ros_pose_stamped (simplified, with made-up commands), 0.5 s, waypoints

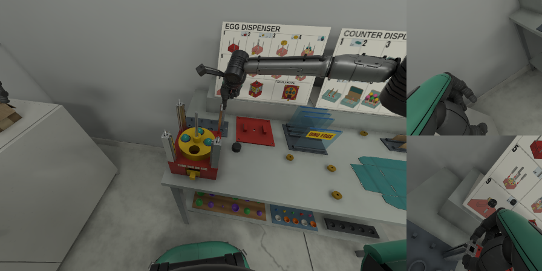R 629 -155 926, -1 1 -100, 96 -27 -1, 13, tips 15 26 125, 15 64 126, 6 43 74, -10 40 66, -21 39 60. L 454 440 1087, 0 0 -100, -97 25 0, 24, tips 15 -20 124, 15 -74 125, 6 -44 74, -10 -40 66, -22 -39 60. Base. Head -6 41. Camera 137 -9 1294, 66 -8 -75, -11 -99 1
right_pose: {position: {x: 0.6286, y: -0.1549, z: 0.9260}, orientation: {x: -0.795, y: -0.606, z: 0.001, w: 0.007}}
right_gripper: {position: 0.0132}
right_thumb: {thumb_x: 0.0149, thumb_y: 0.0256, thumb_z: 0.1246}
right_index: {index_x: 0.0154, index_y: 0.0645, index_z: 0.1258}
right_middle: {middle_x: 0.0060, middle_y: 0.0433, middle_z: 0.0742}
right_ring: {ring_x: -0.0097, ring_y: 0.0404, ring_z: 0.0659}
right_little: {little_x: -0.0210, little_y: 0.0392, little_z: 0.0597}
left_pose: {position: {x: 0.4543, y: 0.4395, z: 1.0873}, orientation: {x: 0.612, y: -0.791, z: 0.002, w: 0.001}}
left_gripper: {position: 0.0238}
left_thumb: {thumb_x: 0.0146, thumb_y: -0.0197, thumb_z: 0.1242}
left_index: {index_x: 0.0152, index_y: -0.0736, index_z: 0.1253}
left_middle: {middle_x: 0.0064, middle_y: -0.0435, middle_z: 0.0743}
left_ring: {ring_x: -0.0100, ring_y: -0.0400, ring_z: 0.0659}
left_little: {little_x: -0.0216, little_y: -0.0393, little_z: 0.0595}
base: {forward: 0.0000, left: 0.0000, turn_left: 0.000}
head: {pan: -0.107, tilt: 0.723}

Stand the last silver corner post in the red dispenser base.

right_pose: {position: {x: 0.6285, y: -0.1549, z: 0.9257}, orientation: {x: -0.795, y: -0.606, z: 0.001, w: 0.007}}
right_gripper: {position: 0.0000}
right_thumb: {thumb_x: 0.0180, thumb_y: 0.0541, thumb_z: 0.1146}
right_index: {index_x: 0.0204, index_y: 0.0368, index_z: 0.1146}
right_middle: {middle_x: 0.0062, middle_y: 0.0435, middle_z: 0.0678}
right_ring: {ring_x: -0.0097, ring_y: 0.0404, ring_z: 0.0604}
right_little: {little_x: -0.0204, little_y: 0.0399, little_z: 0.0543}
left_gripper: {position: 0.0239}
left_thumb: {thumb_x: 0.0148, thumb_y: -0.0193, thumb_z: 0.1242}
left_index: {index_x: 0.0152, index_y: -0.0734, index_z: 0.1253}
left_middle: {middle_x: 0.0063, middle_y: -0.0437, middle_z: 0.0737}
left_ring: {ring_x: -0.0100, ring_y: -0.0401, ring_z: 0.0653}
left_little: {little_x: -0.0214, little_y: -0.0394, little_z: 0.0595}
head: {pan: -0.104, tilt: 0.722}
